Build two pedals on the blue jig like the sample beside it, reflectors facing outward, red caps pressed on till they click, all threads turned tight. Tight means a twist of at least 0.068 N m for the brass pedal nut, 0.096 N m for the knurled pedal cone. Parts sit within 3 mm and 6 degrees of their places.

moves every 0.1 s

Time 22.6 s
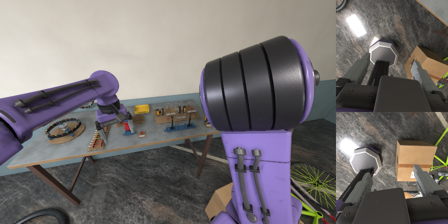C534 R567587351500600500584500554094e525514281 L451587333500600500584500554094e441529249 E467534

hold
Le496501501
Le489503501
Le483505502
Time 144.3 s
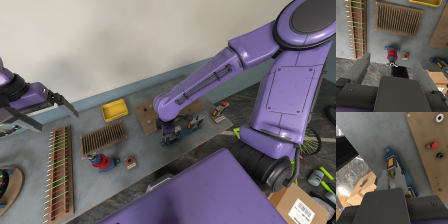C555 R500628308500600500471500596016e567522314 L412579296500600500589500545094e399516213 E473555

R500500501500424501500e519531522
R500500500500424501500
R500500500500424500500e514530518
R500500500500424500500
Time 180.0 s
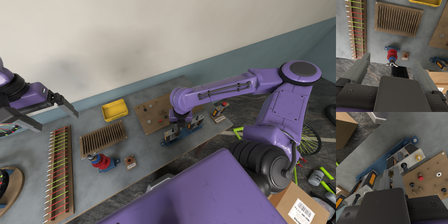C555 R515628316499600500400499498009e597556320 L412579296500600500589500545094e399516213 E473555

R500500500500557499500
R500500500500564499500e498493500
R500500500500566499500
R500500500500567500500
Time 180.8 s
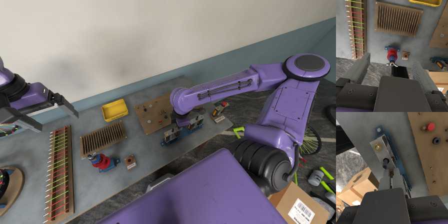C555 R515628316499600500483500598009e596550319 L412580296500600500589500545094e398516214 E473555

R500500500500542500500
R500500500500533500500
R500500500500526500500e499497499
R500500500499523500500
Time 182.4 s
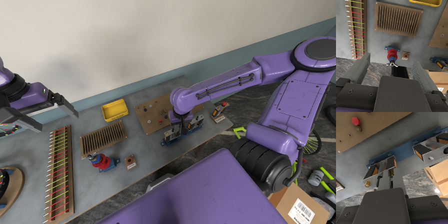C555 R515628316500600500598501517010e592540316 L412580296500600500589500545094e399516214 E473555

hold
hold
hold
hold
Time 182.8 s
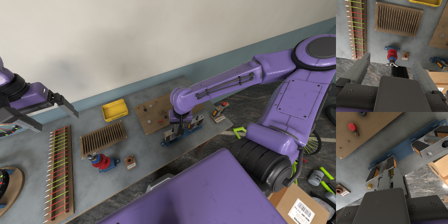C555 R515628316500600499600500510010e591539316 L412579296500600500589500545094e399516214 E473555

R500500500500501500510
hold
hold
hold
R500498500
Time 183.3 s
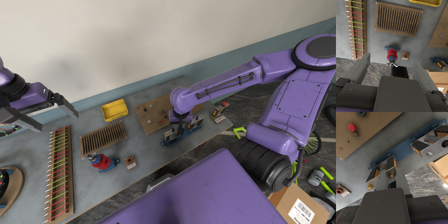C555 R515628316500600499600500509020e591539316 L412580296500600500589500545094e399516213 E473555

R498488502
R494478506500497500500e501495496
R484476515500483500500e492496503
R475482525501466500500e481500512
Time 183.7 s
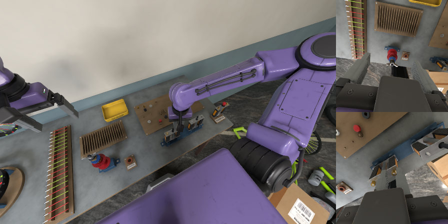C555 R513623317500600500599501513020e591537315 L412579296500600500589500545094e398516214 E473555

R467494533500450500500e471506521
R462505537500440500500e465513527
R460513539500435501500e463519528
R460517539500433501500e462524528
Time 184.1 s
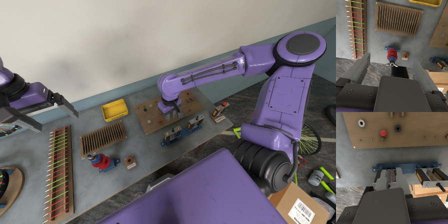C555 R502623328500600499575500567020e581540323 L412579296500600500589500545094e399516213 E473555

R460518539500432501500e463528526
R460519539500431501500
R460519538500431501500
R460519539501431502500
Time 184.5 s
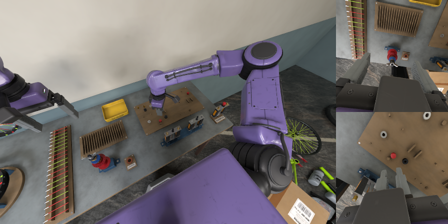C555 R489628341501600499509501600020e568549331 L412580296500600500589500545094e399516213 E473555

R460519539501431502500e463532514
R461519539501431502500e462536512
R461519539501432501500e461537509
R460519539501432501500e456537506
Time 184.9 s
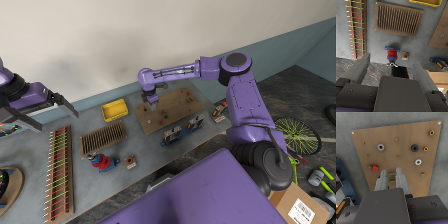C555 R477634353500600499438501578020e556559335 L412579296500600500589500545094e399516213 E473555

R460519539501432501500e455537502
R461521538501432501500e452536498
R466524533501437501500e455535494 Le500500499
R473526528501444501500e461531492
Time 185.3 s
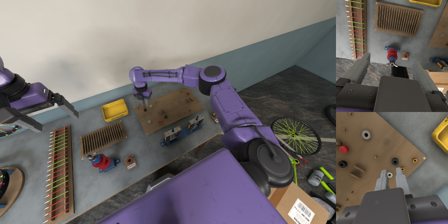C555 R464640365500600499401500516020e541571335 L412580296500600500589500545094e399516213 E473555

R483523518501461501500e474523493
R491518510e484515496
R496511504
R499506502
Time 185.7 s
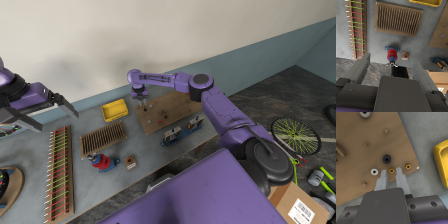C555 R460647370500600499401500483020e534577333 L412579296500600500589500545094e399516213 E473555

hold
hold
hold
R501507501500505500500
R502514502500510500500
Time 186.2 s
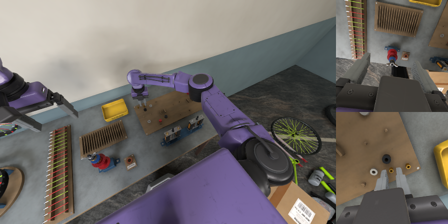C555 R460647370500600500402500483020e534577333 L412579296500600500589500545094e399516213 E473555

R502518502
R501517502500506500500
R500512501
hold
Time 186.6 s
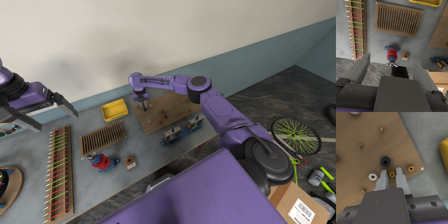C555 R460652371500600499400500491020e533579332 L412579296500600500589500545094e399516213 E473555

hold
hold
hold
R500500500500500500480
hold
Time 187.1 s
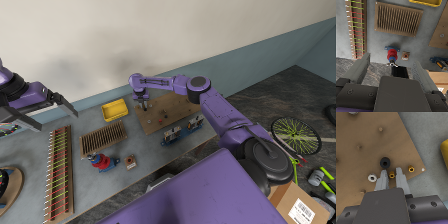C555 R460653371500600499400500492013e532579332 L412579296500600500589500545094e399516213 E473555

hold
hold
R502494499
R504484498
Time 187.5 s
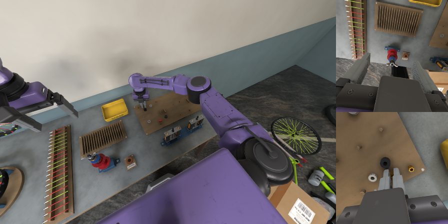C555 R460652370500600500400500492009e533579332 L412579296500600500589500545094e399516213 E473555

R513474492500494500500e523485507
R528468483500483500500e544482510
R543466474500472500500e561481511
R554469467500465500500e571485507
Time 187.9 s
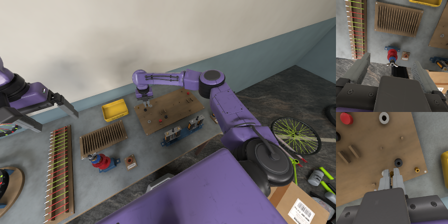C555 R469643365499600500404499473009e544574335 L412580296500600500589500545094e399516213 E473555

R560472463500461500500e575489501
R563474461499460499500
R563475460499460499500
R563476459499460499500
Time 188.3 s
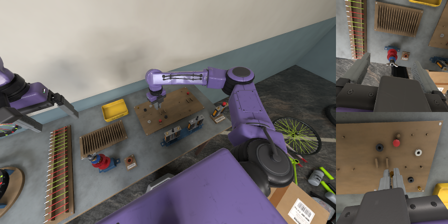C555 R489635353499600501424500435009e567570335 L412580296500600500589500545094e399516213 E473555

R563476459499460499500
R563476459499459499500e565499474
R564476460499459499500
R564476460499459499500
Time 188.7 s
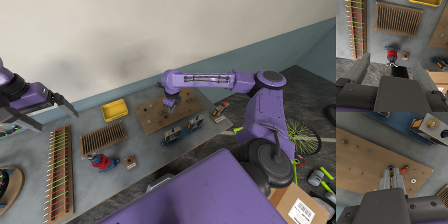C555 R508627341499600500459500409009e589569327 L412579296500600500589500545094e399516213 E473555

R563477461499460499500
R562478461500461500500
R555484465500465500500
R544493471500471499500
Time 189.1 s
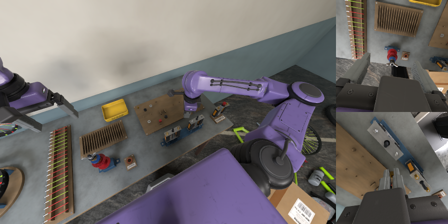C555 R527621329499600501499501400009e608570312 L412579296500600500589500545094e399516214 E473555

R530502480499479499500
R517508489
R508509495
hold
